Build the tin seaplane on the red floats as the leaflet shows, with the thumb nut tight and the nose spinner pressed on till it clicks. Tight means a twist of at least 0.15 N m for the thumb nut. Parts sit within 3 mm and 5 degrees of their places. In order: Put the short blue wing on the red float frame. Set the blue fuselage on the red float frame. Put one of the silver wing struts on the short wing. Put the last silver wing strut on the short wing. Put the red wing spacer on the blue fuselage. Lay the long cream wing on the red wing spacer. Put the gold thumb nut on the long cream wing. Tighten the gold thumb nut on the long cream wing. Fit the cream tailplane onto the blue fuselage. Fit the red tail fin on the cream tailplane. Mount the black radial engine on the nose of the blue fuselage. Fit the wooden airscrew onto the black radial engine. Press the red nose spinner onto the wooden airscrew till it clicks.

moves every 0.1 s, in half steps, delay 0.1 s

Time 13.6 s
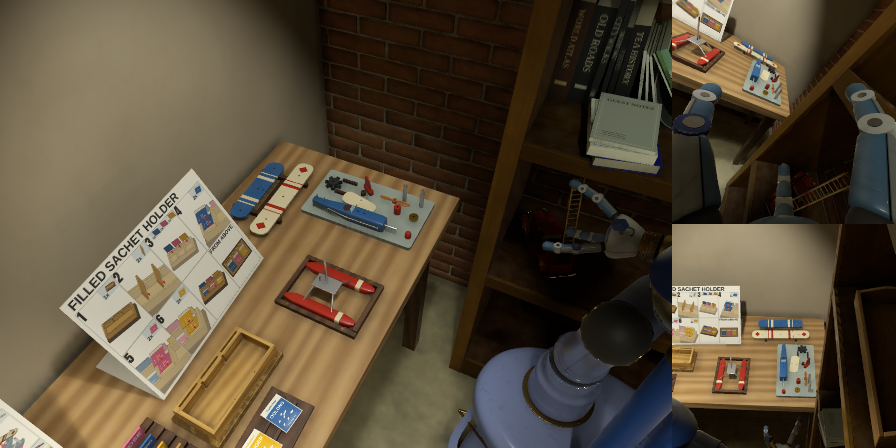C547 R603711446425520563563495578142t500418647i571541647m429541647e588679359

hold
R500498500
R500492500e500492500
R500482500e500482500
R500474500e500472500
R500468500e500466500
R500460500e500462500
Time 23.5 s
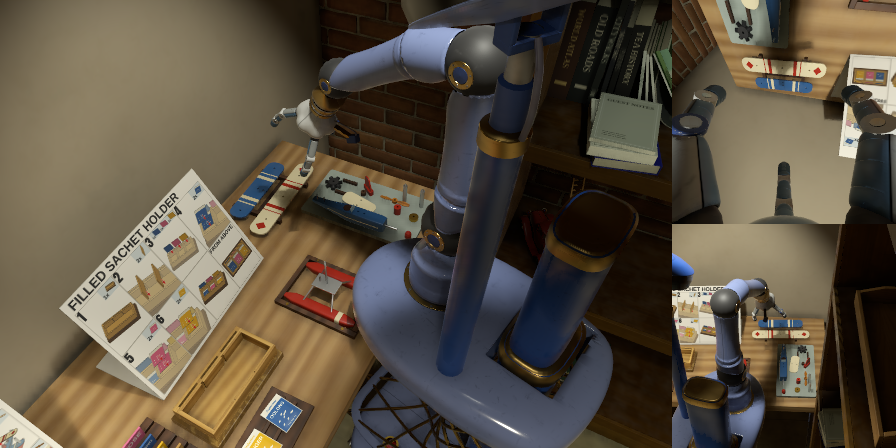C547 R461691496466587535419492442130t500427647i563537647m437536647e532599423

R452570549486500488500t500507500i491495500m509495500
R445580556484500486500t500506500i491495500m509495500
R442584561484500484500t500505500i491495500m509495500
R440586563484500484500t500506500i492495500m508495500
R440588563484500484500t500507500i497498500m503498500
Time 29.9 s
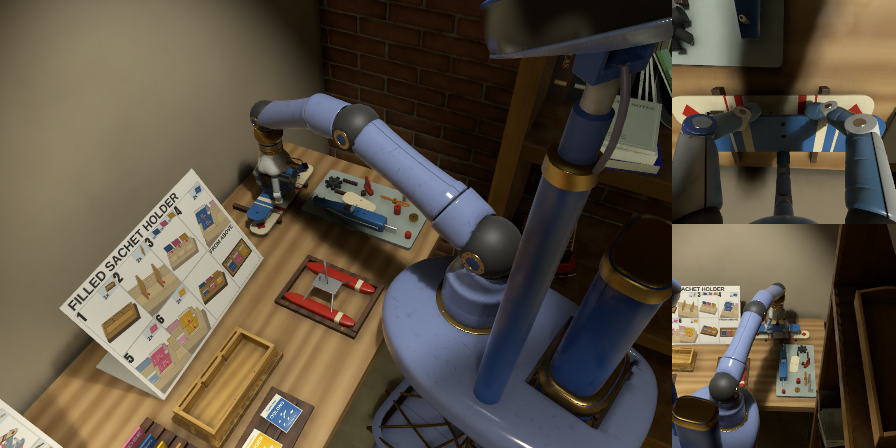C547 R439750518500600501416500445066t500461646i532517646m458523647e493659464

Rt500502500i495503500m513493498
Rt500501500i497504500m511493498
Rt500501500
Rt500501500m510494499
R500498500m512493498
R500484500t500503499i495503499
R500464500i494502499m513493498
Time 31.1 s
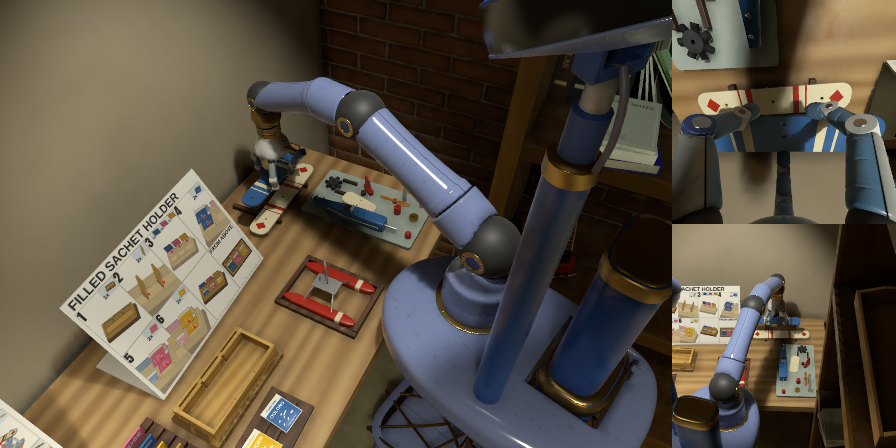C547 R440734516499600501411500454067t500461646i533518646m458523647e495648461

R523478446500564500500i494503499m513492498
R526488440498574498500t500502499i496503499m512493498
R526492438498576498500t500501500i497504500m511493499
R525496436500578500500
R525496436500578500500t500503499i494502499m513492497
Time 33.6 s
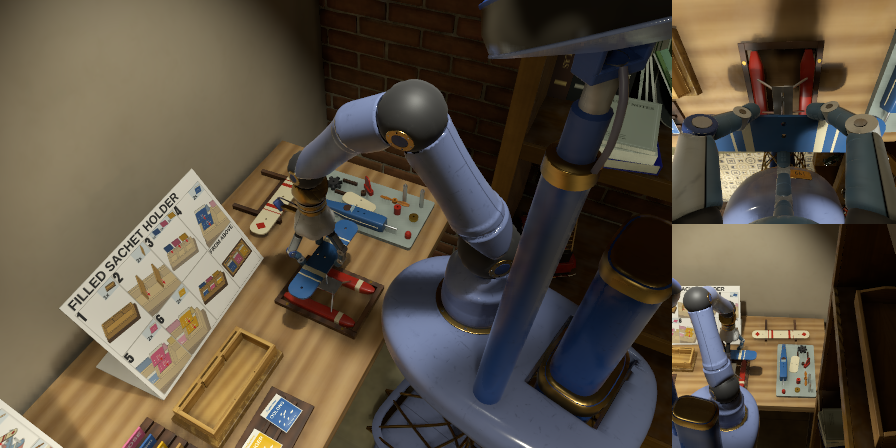C547 R469728443501600499588499548067t500461646i533517646m459524647e511608404

Ri495501499m512493498
hold
hold
R500504498498498502500i495503499m511492498
R500506498
R500506498i494503499
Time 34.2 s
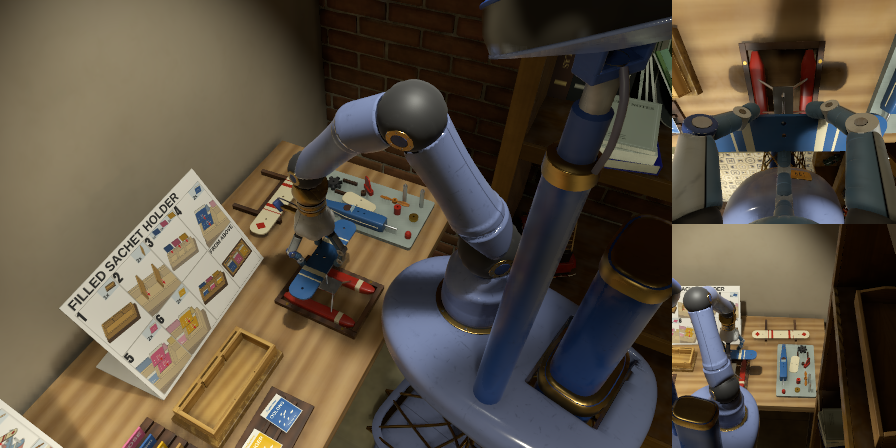C547 R469729442500600499587500549067t500461646i534517645m459523647e511608404

R502504498498500500500i493501500m512492498
R502504500t500504499i492501499m514491497
R500506500
R500506500i494502499m513492498
R500506500t500503500m512492498
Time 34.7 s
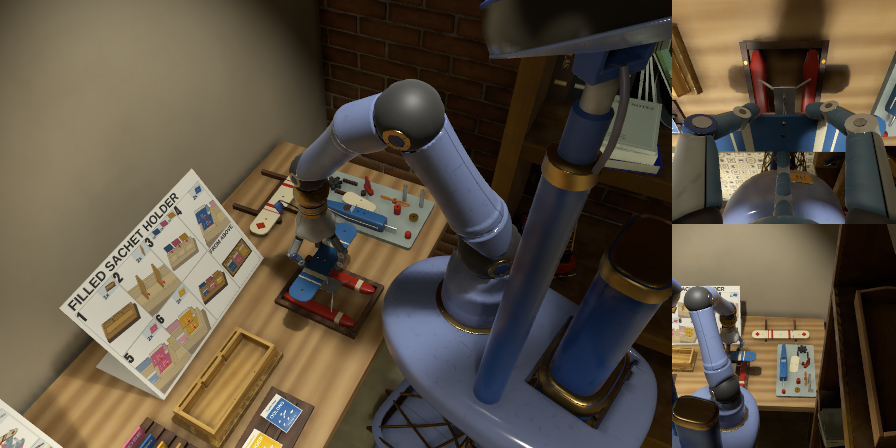C547 R469730442500600498587501549066t500461646i533517646m459523647e510609405

R500506500t500502500i495503500m512493498
R500504500
R500504500i496503500m511493499
hold
Rt500502500
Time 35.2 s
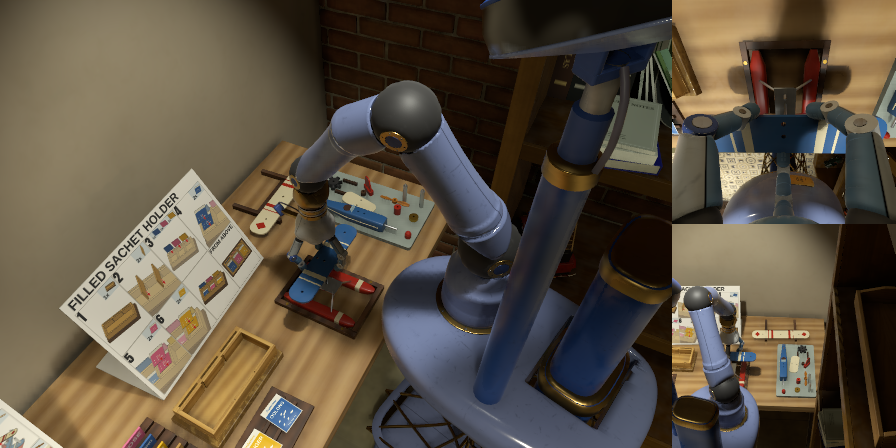C547 R469731442500600498587501549067t500461646i533517646m458523647e509609405

hold
hold
Rm511494498
hold
Rt500501500i497504500m510494499
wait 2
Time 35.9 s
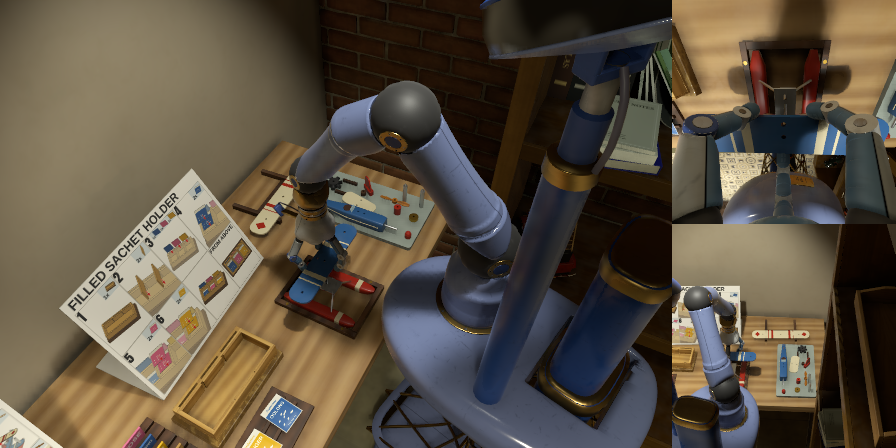C547 R469731442500600498587501549068t500460646i533518646m458523647e509609405

R500498500t500502499i496503499
R500494500i495502499m511493498
R500490502t500503499m512493498
R502490502t500505499i493497499m516492497
R502494500t500506499i492496498m518491497
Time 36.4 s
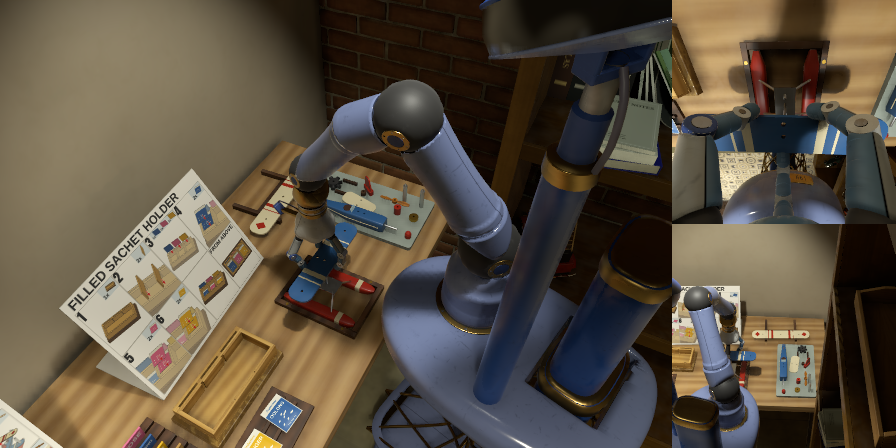C547 R469730442500600498587501549067t500461646i533517646m458523647e510609405

Ri492497498
Rt500504499i493501499m515491497
Rt500502500i495503500m511492498
R500498500t500501500i496505500m509493499
Rt500501500i497505500m508494499
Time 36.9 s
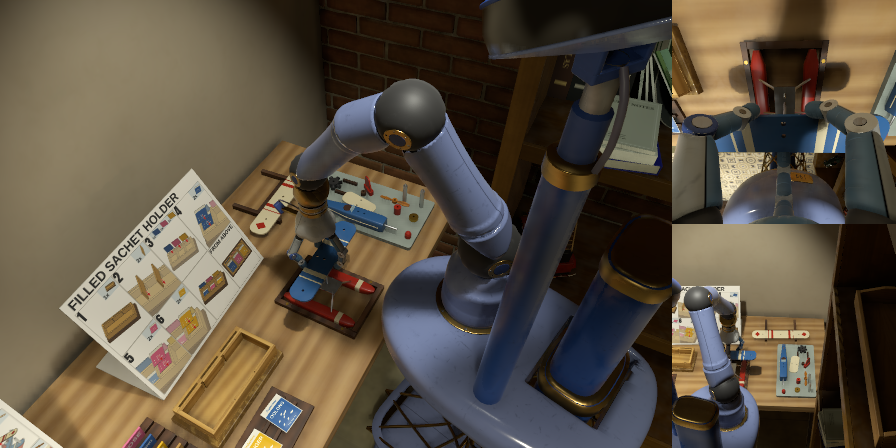C547 R469729442500600498587501549066t500461646i534516646m459523647e510609405

Rt500501500
Rt500502499i496503499m510493498
Rt500503499i494501499m512492498
Rt500504499i493501499m513492498
R500500500t500506499i491499499m517490497
R502500500501498504500
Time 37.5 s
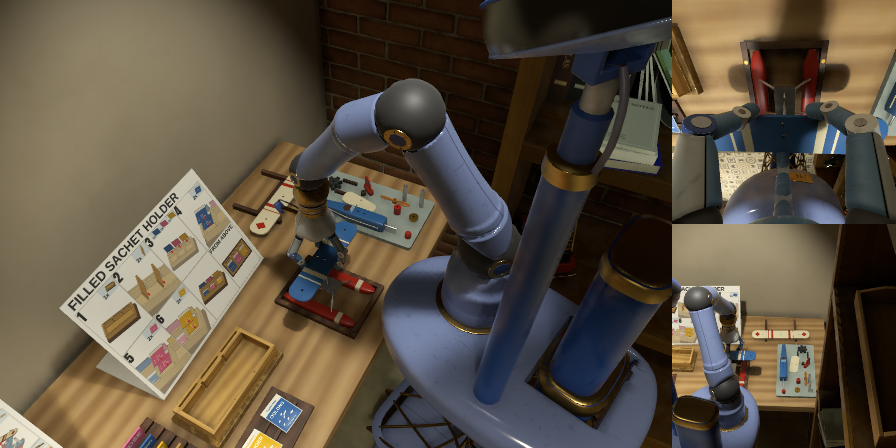C547 R469729442500600498587501549066t500461646i533517645m458523647e510609405

R504500499499498506500t500505499i492501499m516490497
R504500499499498506500t500503499i495503499m514492497
R502502500501498504500t500501500i497504500m511493498
R500504500i498504500m510494499
R500504500i496503500m511493499
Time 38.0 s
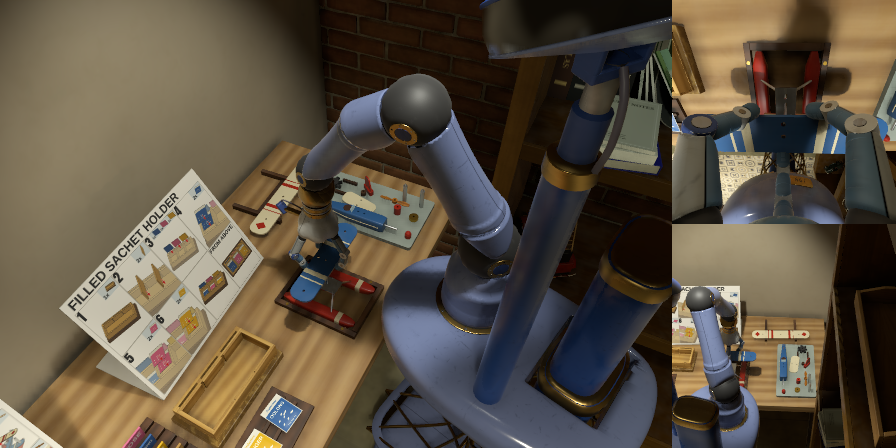C547 R469730442496600498586505551067t500460646i533517646m458523647e512608406

R500506500t500503499i494502499m512492498
R500506500t500504499i493501498m514491497
R500506500i494502499
R500506500
Ri496499500m514494498
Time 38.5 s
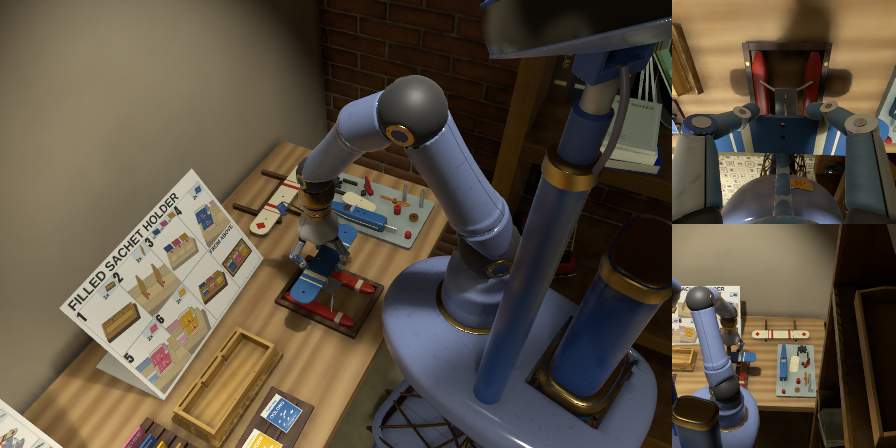C547 R469731442496600498586505551066t500461646i532517645m458522647e511608406

hold
Rt500496501i506503501m499502501
hold
hold
hold
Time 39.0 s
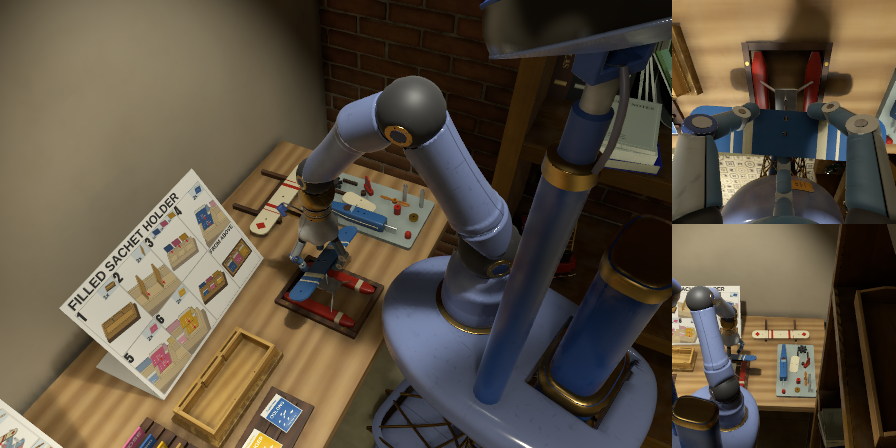C547 R469732442496600498586505551064t500459646i535520646m465520646e511608406

hold
hold
hold
hold
hold
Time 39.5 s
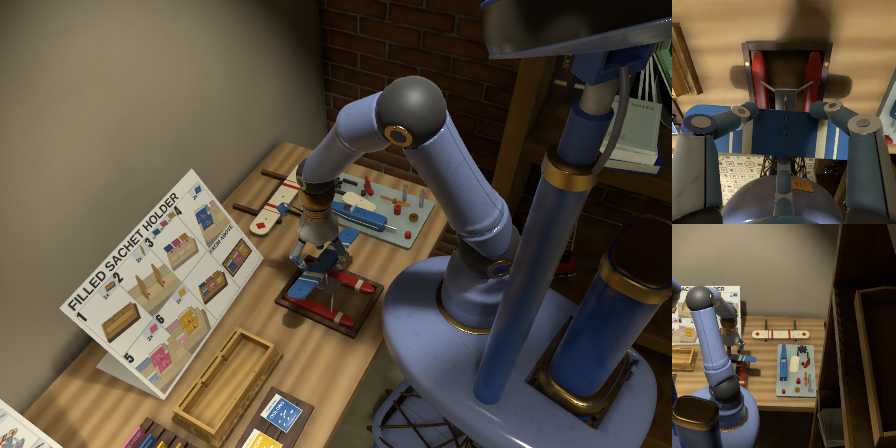C547 R469732442496600498586505551066t500459646i536520646m465520646e511608406

hold
hold
hold
hold
Rt500498500i501501500m498501500
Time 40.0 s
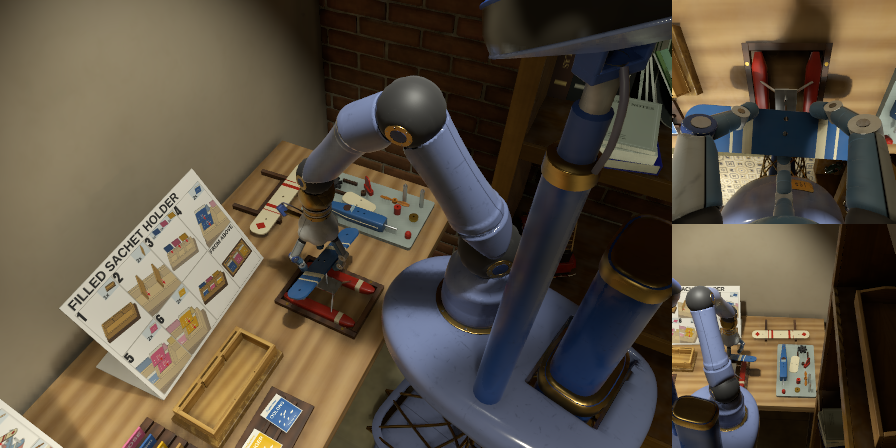C547 R469732442496600498586505551066t500459646i536520646m465520646e511608406

Rt500493500i506504500m494504500
Rt500488500i510506500m490506500
Rm491505500
hold
hold
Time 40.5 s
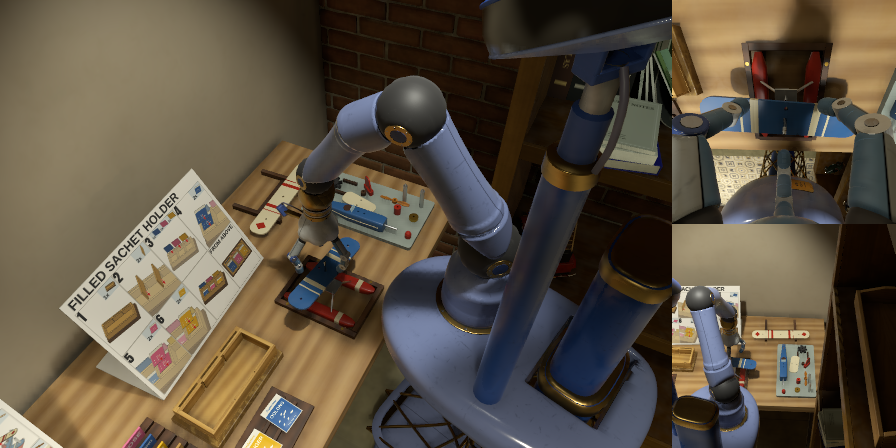C547 R469732442496600498586505551087t500448646i544526646m456526647e511608406

hold
R500500500499504496500
R498502500499512490500
R496504501496512486500
R498504502492506483500
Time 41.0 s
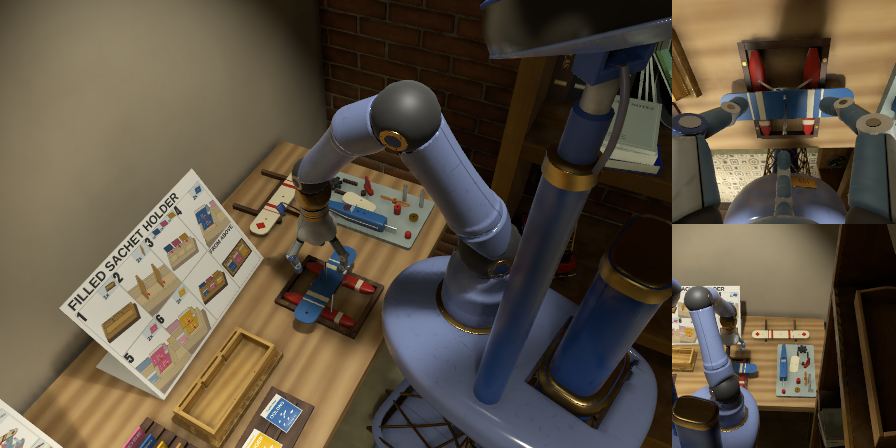C547 R469732442501600497589501546090t500447646i545526646m454526647e509609405

R500504502490502483500
R498506502488500484500
R498504502487500482500
R498504502489500481500
R500504500490500483500
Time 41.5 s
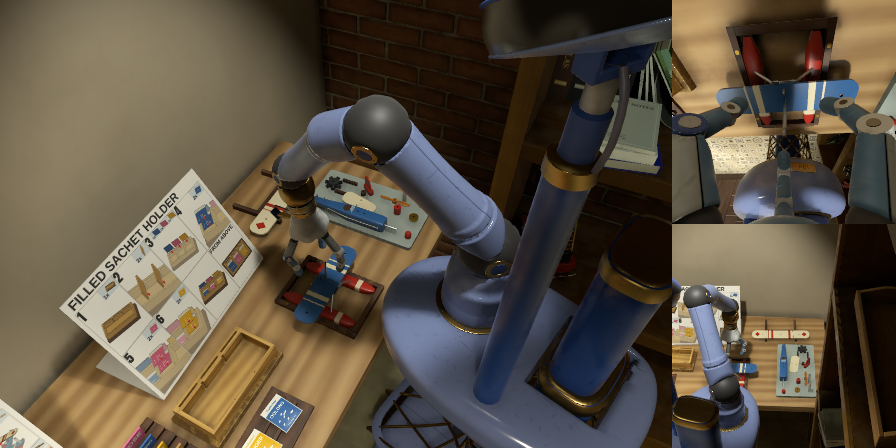C547 R469733442517598487589491545090t500447646i546526646m454526647e499616407

R500504500488500484500
R498502502488500484500
R498502502490500483500
R500502500492500489500
hold
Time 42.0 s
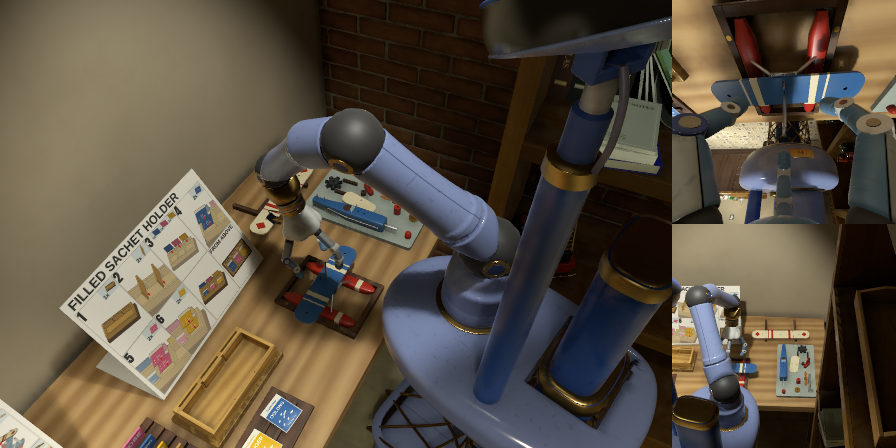C547 R469734442532592477586481547090t500447646i546526646m454526647e491623410

hold
hold
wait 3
R506502517501494504500t500504500i496498500m504498500
R515504536501490508500t500510500i491495500m508495500
R526508559502484514500t500512500i489494500m511494500
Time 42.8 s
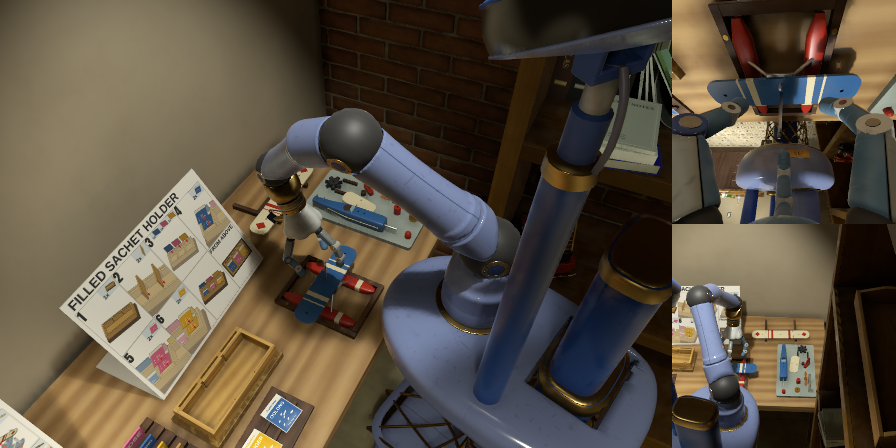C547 R470735445531592477585483550085t500449646i544525646m456525647e490624411

R535510580502476518500t500502500i498498500m503499500
R541512593503472520500t500505499i493496499m507496499
R544514601505470522500t500504500i497498500m503498500
R547516603507470523500t500503500i496498500m504498500
R545514603507470523500i500500501m501500501
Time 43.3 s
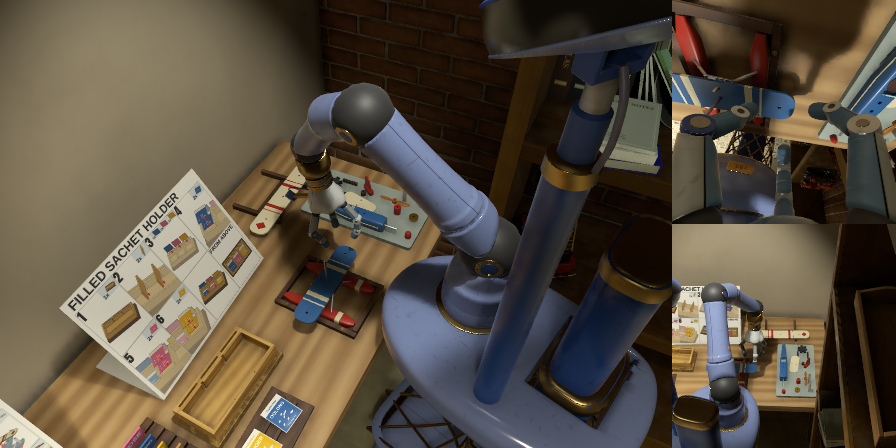C547 R480738469519597486573496569063t500460646i534520646m466520646e495622424

R545514603509468521500t500502500i497498500m503498500
R544514601511468519500t500506499i493496498m507496498
R541514593510472517500t500501501i501500500m499500500
R535516580510476515500i503502501
R521522548507484509500m496502501
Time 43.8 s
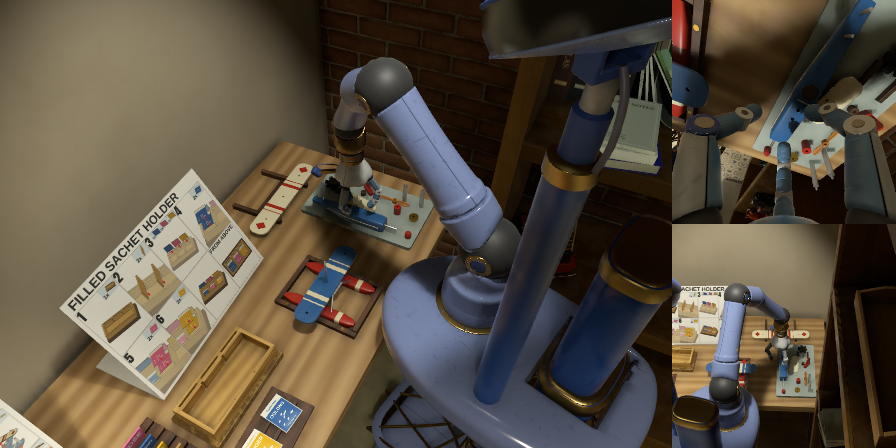C547 R493743499502600498549501587059t500462647i532519646m468519646e506622445

R507526519t500499500
R501516504502498502500
hold
R500500498
hold
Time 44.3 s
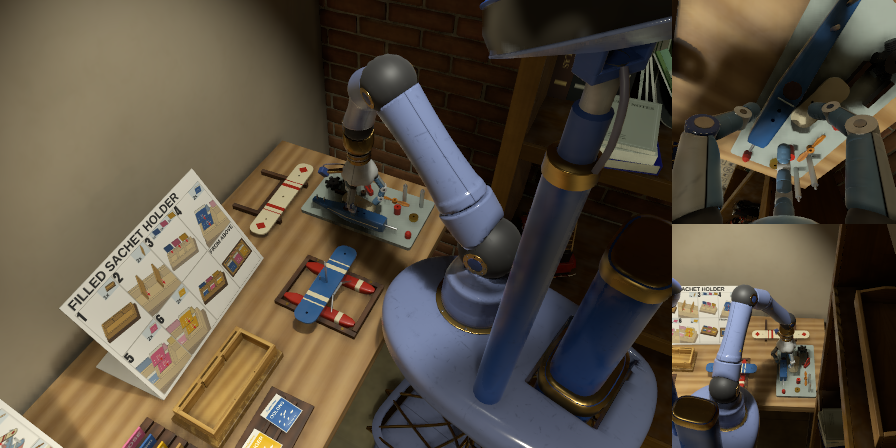C547 R494747502500600500546500589062t500461647i534520647m466519647e506624448

hold
hold
hold
R502510500500504500500
R504522499
R502528498500504500500
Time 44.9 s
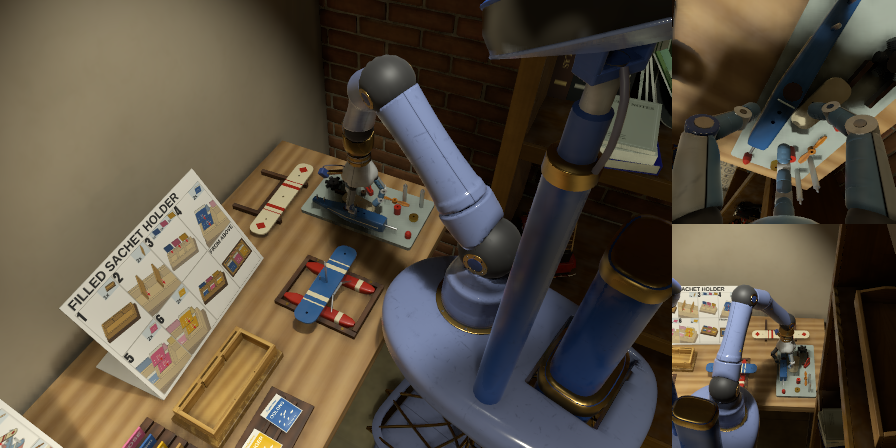C547 R494749502500600500548500588062t500461647i534520647m466519647e506625449

R500530498
R500528500
R500522500
R500512500500500502500
hold
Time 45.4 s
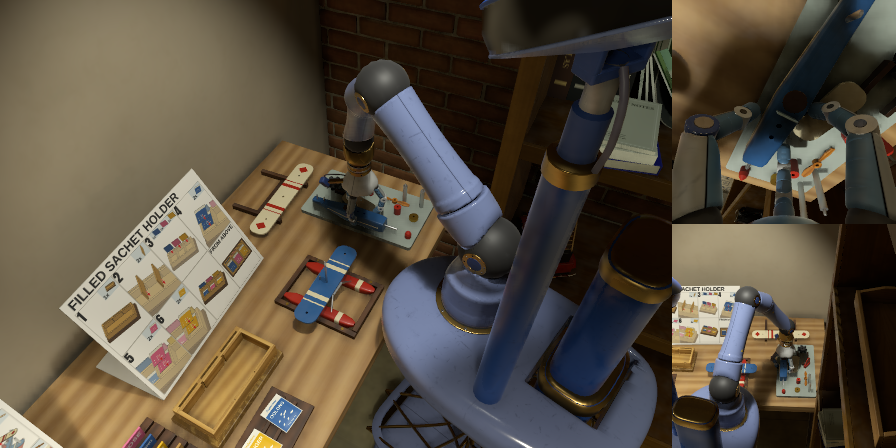C547 R494756501500600500549500587062t500461647i534520647m466519647e504629452

hold
hold
Rt500506500i495497500m505497500
Rt500512500i490494500m510495500
Rt500512500i489494500m511494500
Rt500510500i489493500m511494500
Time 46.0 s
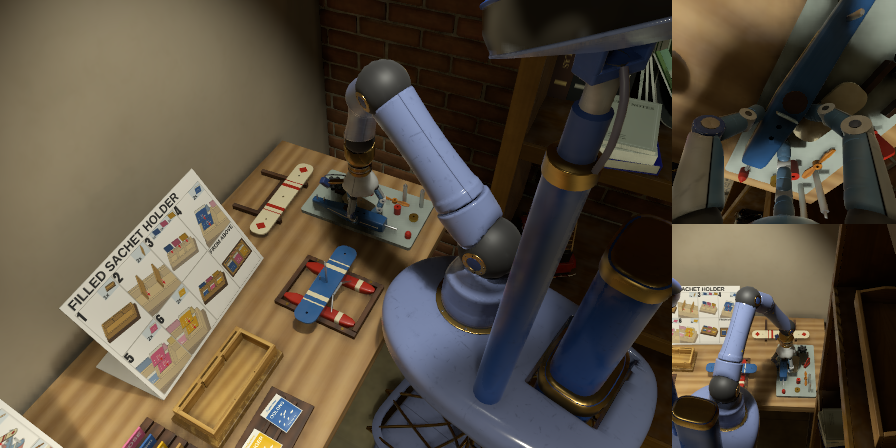C547 R494756501500600500549500587046t500469647i526516647m474516647e504629453

Rt500503499i498498499m501498499
Rt500507497i496495497m503495497
Rt500509496i494494496m504493496
Ri495494497
Rm503494498
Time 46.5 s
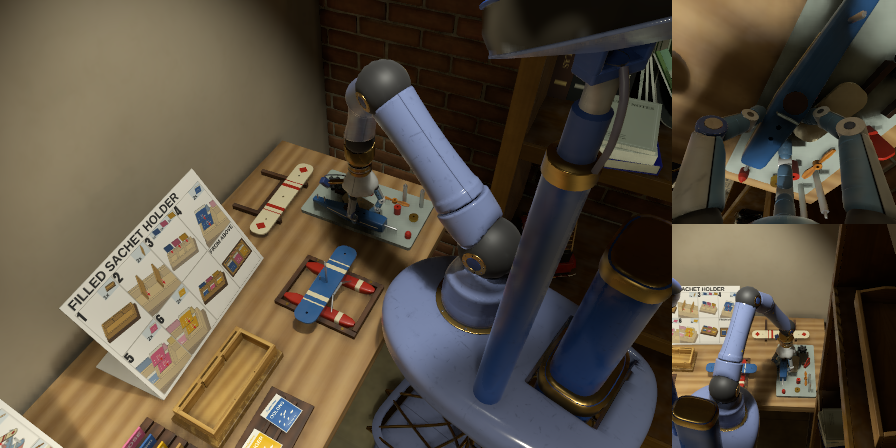C547 R494756502500600500549500587042t500469647i523515646m477515646e504629453

Ri497493498
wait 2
R500482500
R499464494
R490454473i498493498m501494499
R477450451
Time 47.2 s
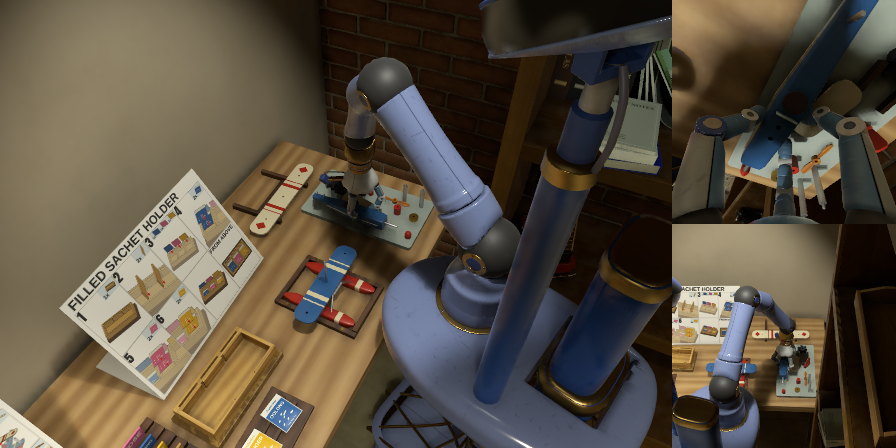C547 R494751500499600500549500587041t500469647i523515646m477515646e506624448

R468450428498500500500
R464452412
R461452409
R459452409498500500500
R459452409
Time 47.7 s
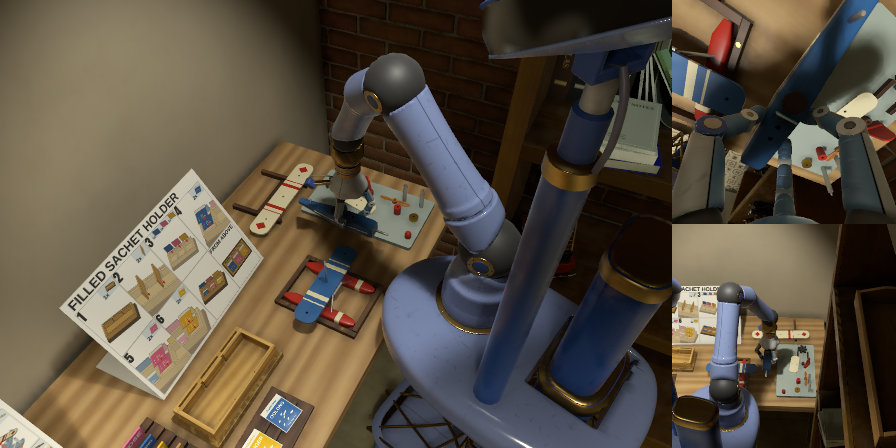C547 R485739481499600500549501587042t500468647i523515646m477515646e508615432

R461454409496500501500
R461454409i499493499m500494499
R461454409
R462456416
R468464430496500501500
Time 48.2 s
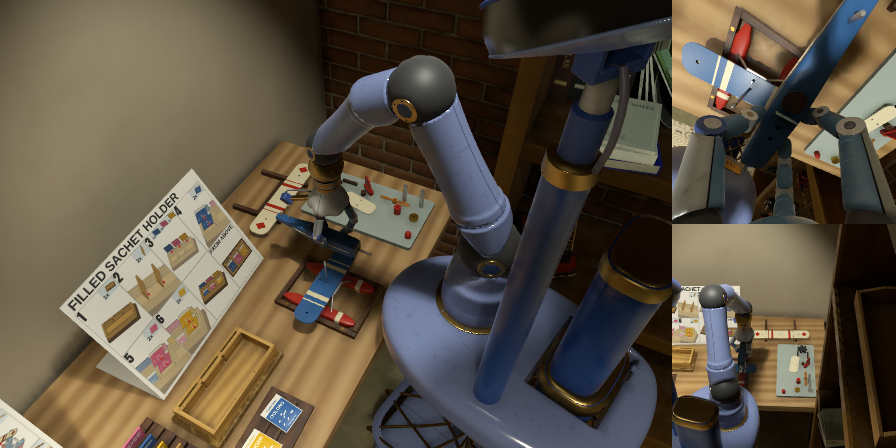C547 R474726455498600498549502587042t500468647i523515646m477515646e516606415

R480488456
R491510481
R497512496
hold
R502500500
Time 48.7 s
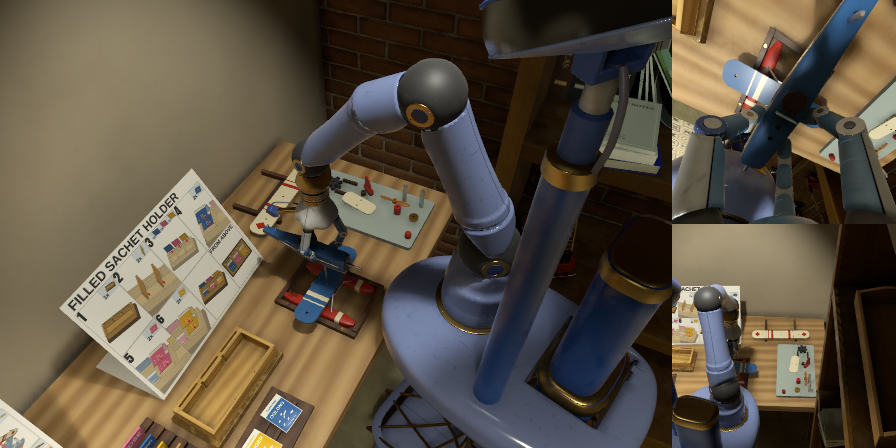C547 R469723444498600497549504587042t500468647i523515646m476514646e518605411

hold
hold
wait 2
R503502504500498502500
R503508506
R503508504
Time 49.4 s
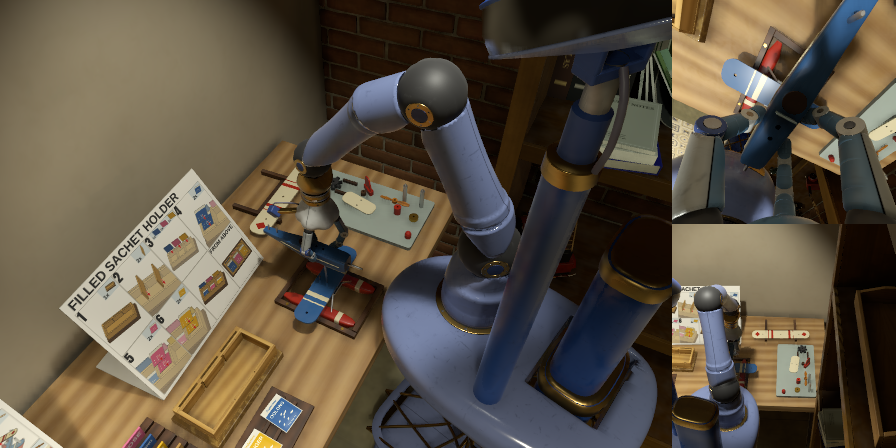C547 R470724445497600497548504588042t500468647i523515646m476514646e519605411

R500506500
R500504498
R500504500
R500506500
R500506500
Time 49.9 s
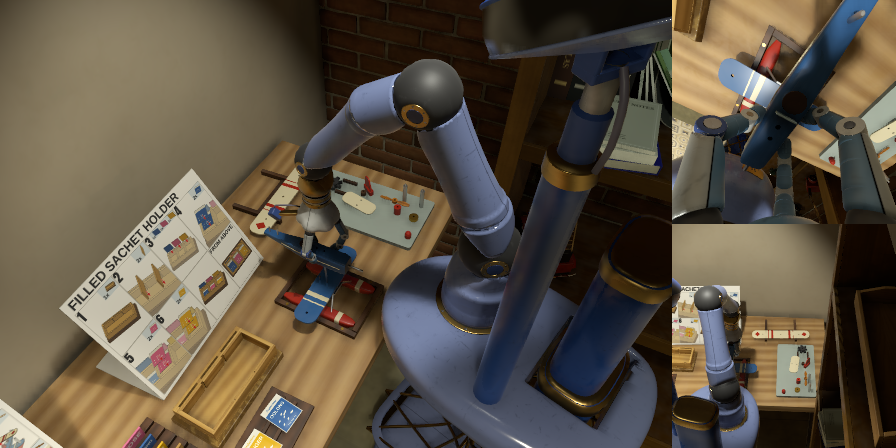C547 R470726445497600497548504588042t500468647i523515646m476514646e517606412

hold
hold
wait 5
R500506500498500500500
R500516500
R500522500
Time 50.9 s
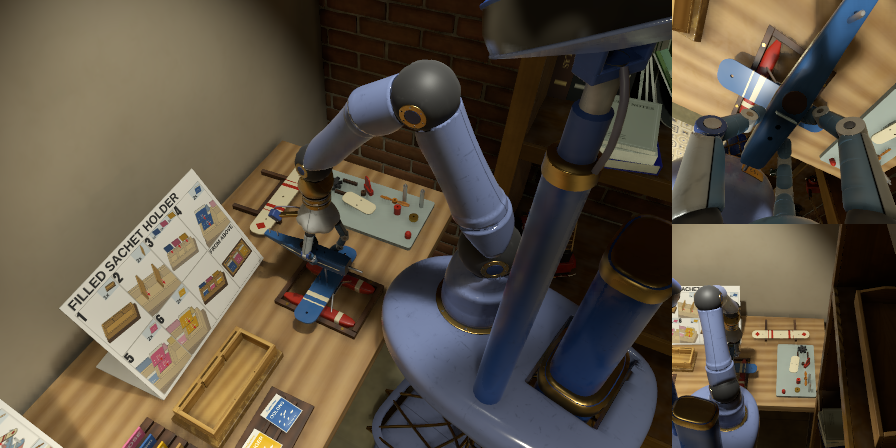C547 R470728445497600496548505588042t500468647i523515646m476514646e515607413

R502524500
R500526500e478510499
R500526500
R500526500
R502526500
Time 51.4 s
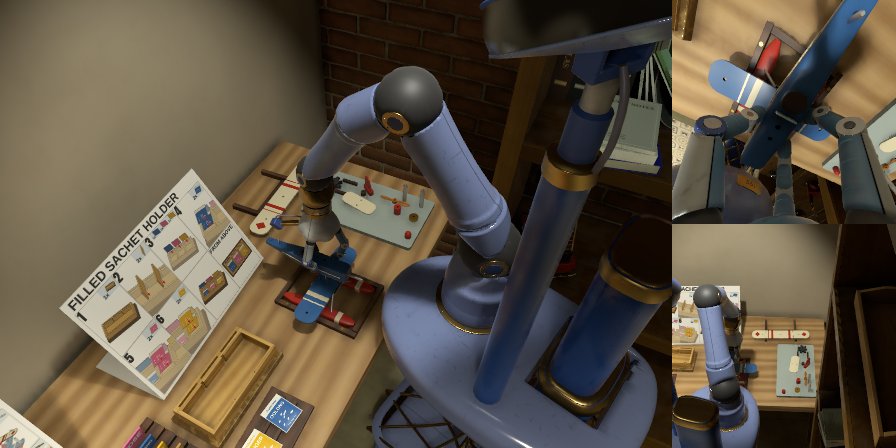C547 R470734445497600496548505588042t500468647i523515646m476514646e510609413

R502524500
R500522500
R500516500
R500510500
R500506500
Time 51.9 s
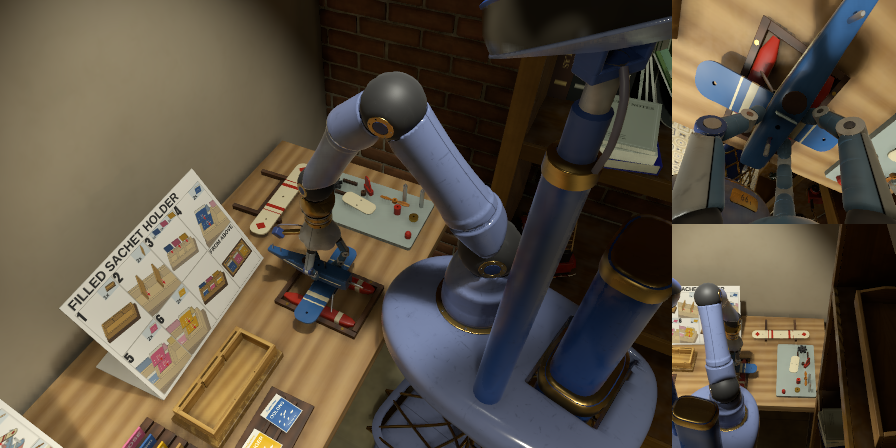C547 R470741445497600496548505588042t500468647i523514646m476514646e505612415

R500504500
R500506500
R500508500
R500510500
R500510500
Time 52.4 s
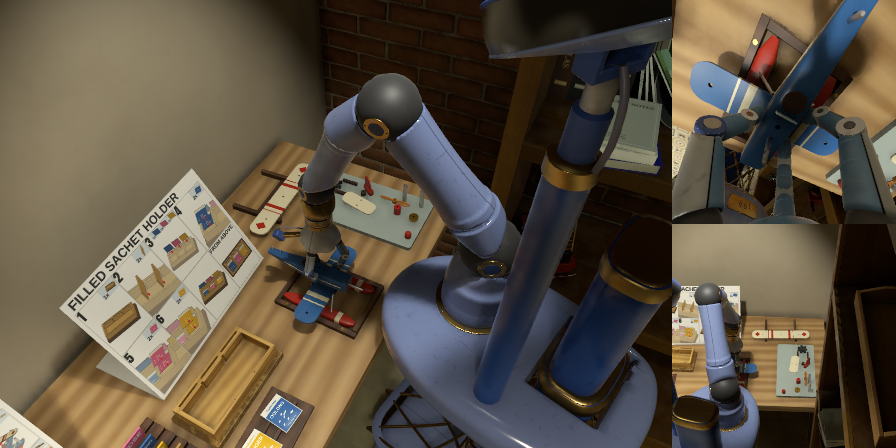C547 R470743445497600496548505588042t500468647i523514646m476514646e504613416

R500506500
R500504500
hold
Rt500508498i499495499m501496500
R502500500t500503499i500498500m500499500
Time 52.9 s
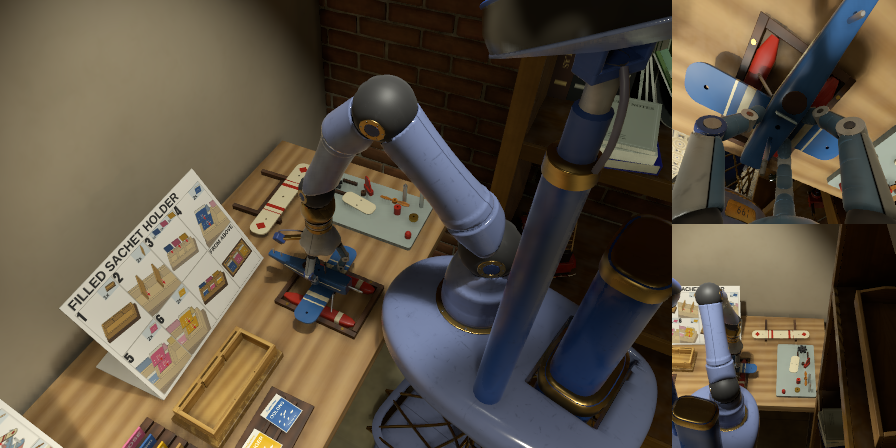C547 R470745445497600496548505588042t500468647i523515646m476514646e502614417

Rt500499500i501500500m499500500
Rt500499500i501501500m498500500
Rt500499500i502501500m497501500
Rt500498500i503501500m497501500
Rt500495499i507503500m494503500
Rt500494499i508504500m493503500
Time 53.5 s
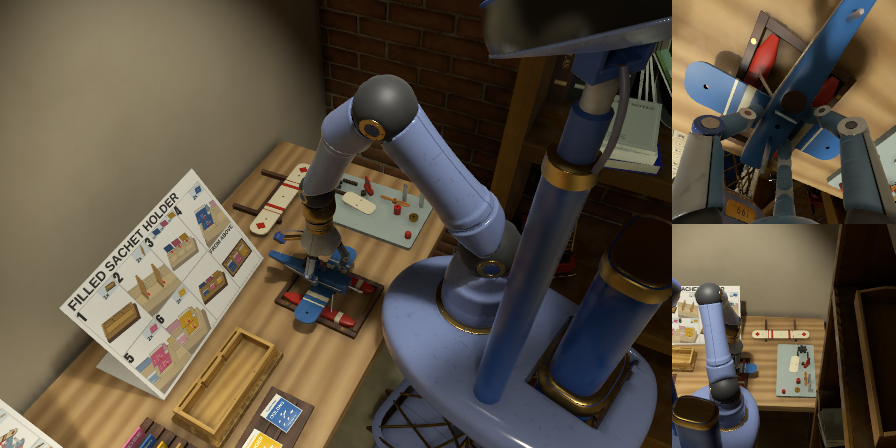C547 R470745445497600496548505588047t500465647i525516646m474516646e503614417

Rt500497499
Rt500499500m496502500
hold
Ri501500500
hold
Rm500500501
hold
R500496500
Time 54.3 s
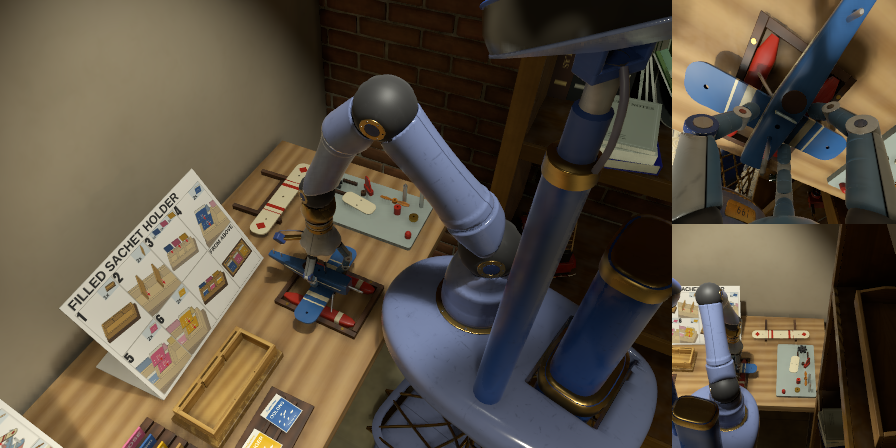C547 R470745445497600496548505588062t500461647i533520646m466520647e503614417

R500482500
R500462500
R500436500
R503418506t500503500i498499500m503498500
R515422520500498500500t500508500i493496500m508495500
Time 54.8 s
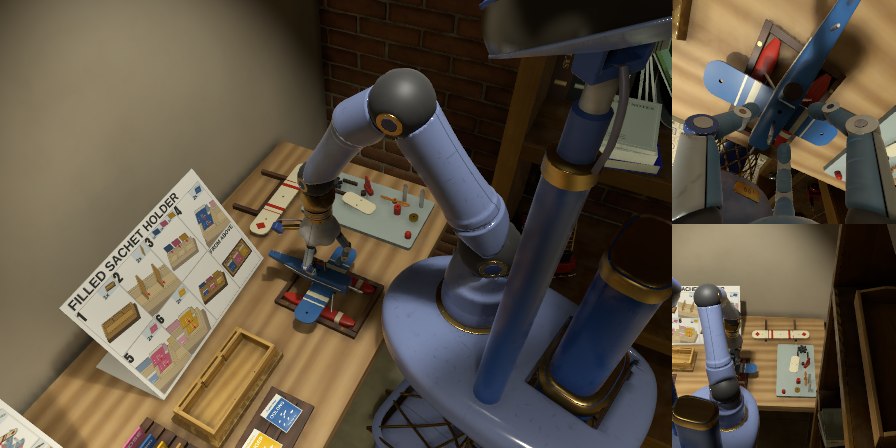C547 R470735445497600496548505588062t500461647i534520646m467520647e509610414

R530436538500492500500t500512500i490494500m511493500
R545462560502486498500t500512500i490494500m511493500
R559486579502482498500t500511500i490494500m505497500
R567496588502482498500t500505500i496497500m505497499
R569500591502482498500t500501500m502499499
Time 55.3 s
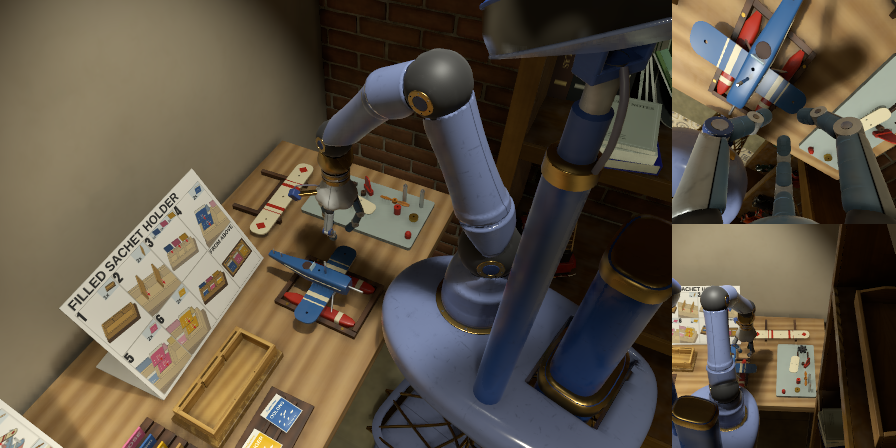C547 R482723460497600497537504593032t500477647i521512647m478512647e521604416

R569500591502480498500t500503499i496498498m507496498
R569500589502480500500t500502500i498499500m502499500
R571500589502480500500t500503499i497498499m503499499
R571500589502480498500t500500501i500500501m499501501
R569500589502480498500
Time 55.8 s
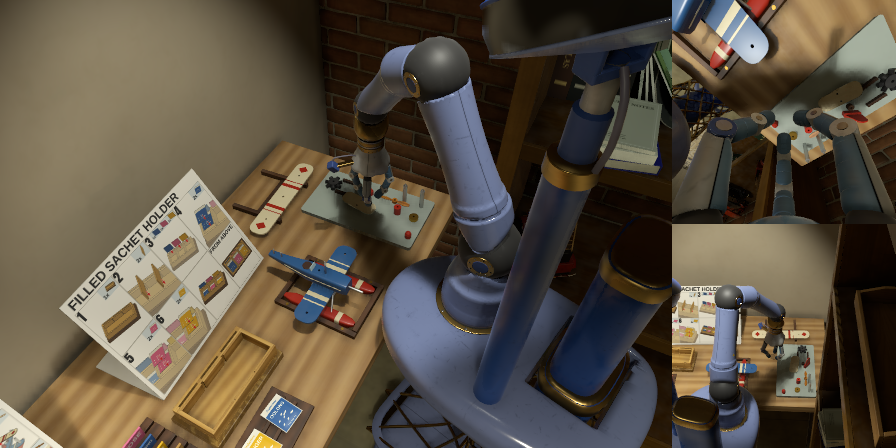C547 R501723485498600497519503598024t500480646i518510646m483510646e522606428

R569500589504480499500
R569500591504480499500
R567504588502482498500t500500499
R557520575502484498500e498532557
R546538558504486499500e495534553
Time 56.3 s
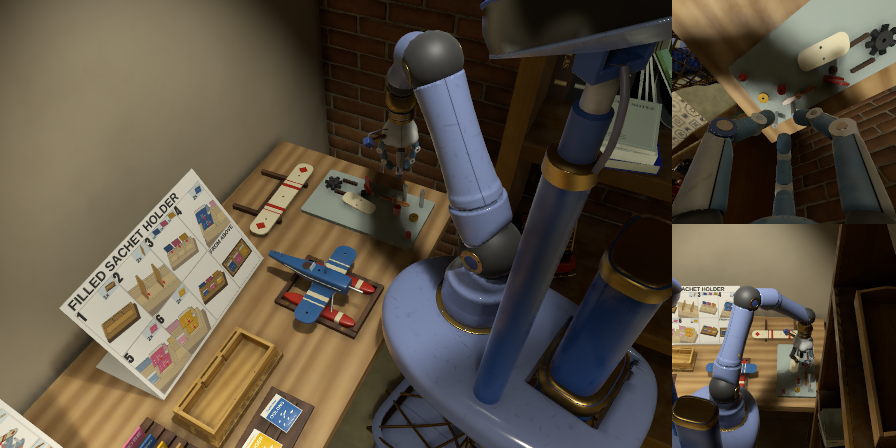C547 R520724510499600498501502600026t500479647i518510647m482510647e523612444

R527560533
R510574511502498500500
R500564502
R498542498
R500520498
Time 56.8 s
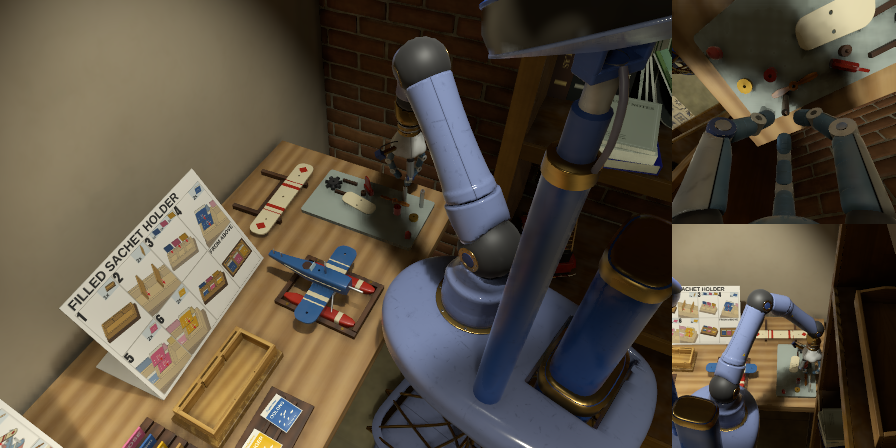C547 R525741517500600499495501600026t500479646i518510647m482510647e521623458

hold
hold
hold
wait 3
R500514502
R501528504
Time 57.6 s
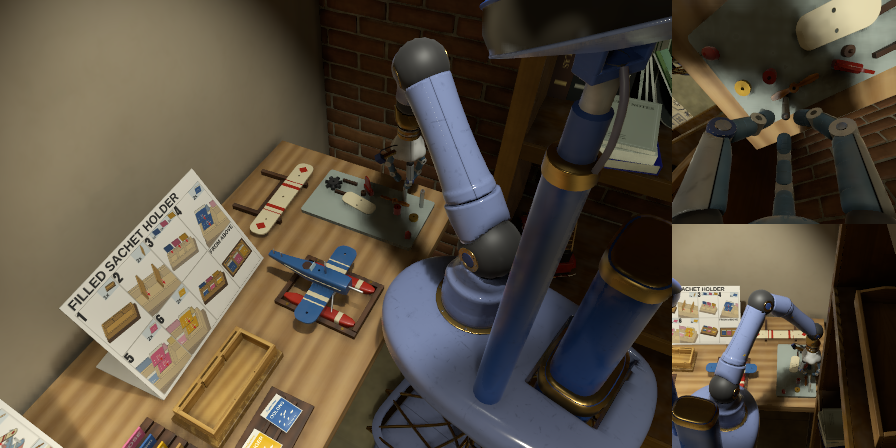C547 R525742517500600500496500600026t500479646i518510647m482510647e521624459

R501534506
R500538502
R500534500
R500528500
R500514500
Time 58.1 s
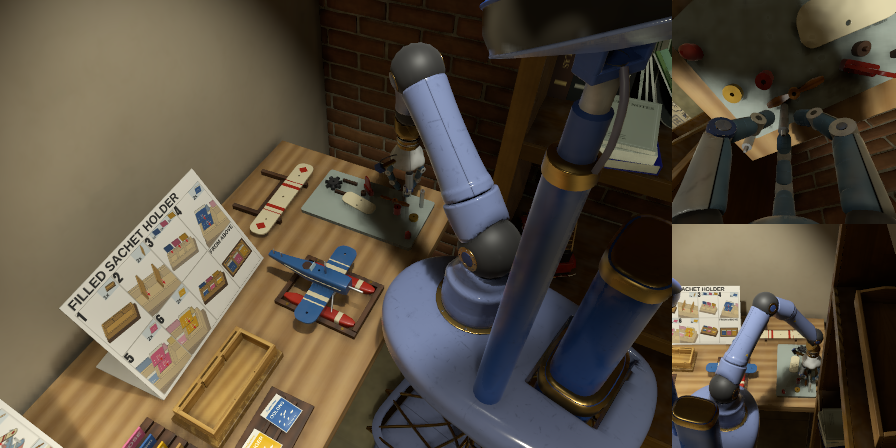C547 R526751518500600499496501600026t500479646i518510647m482510647e520628463

R502504500
hold
hold
Rt500502500i497499500m503498500
Rt500504500i495497500m504497500
Rm505497500
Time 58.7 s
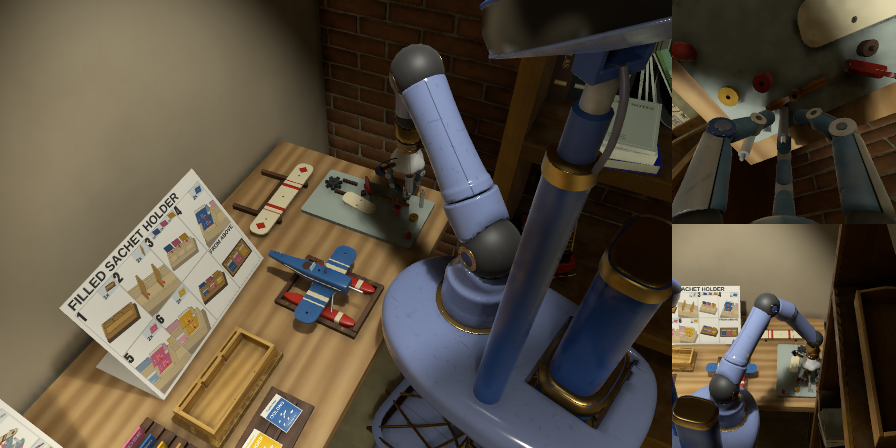C547 R526753518500600500496500600025t500480646i518510647m483510647e520629464

Rt500504501i495497500m505497500
Rt500504501i495497500m505497500
Rt500505500i495497500m505497500
Rt500506500i495497500m505497500
Rt500502499i498499499m502499499
